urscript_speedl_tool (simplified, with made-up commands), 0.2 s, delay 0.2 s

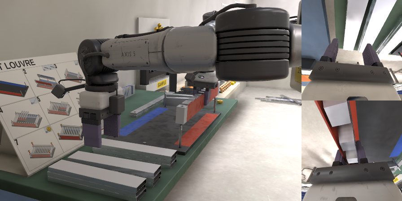R 180 256 1120, -2 100 2, -92 -3 40, 25. L -102 240 688, 0 100 0, 41 0 91, 66. Base. Camera 365, 0 23 97, 100 -2 0

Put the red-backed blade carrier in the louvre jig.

right: speedl(in_tool([0.001, -0.003, 0.051, 0.00, 0.00, 0.00]), a=5)
right: rq_move(211)
left: speedl(in_tool([0.000, 0.000, 0.000, 0.00, 0.00, 0.00]), a=5)
left: rq_move(76)
set_base([0.000, 0.000, 0.00])
